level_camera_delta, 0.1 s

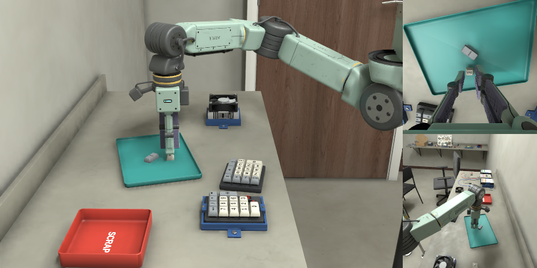R -79 455 1015, 0 100 0, -6 0 100, 22. Base. Camera 498, 0 39 92, 100 1 0

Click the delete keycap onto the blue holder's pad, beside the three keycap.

R500508500500500500500 B500500500
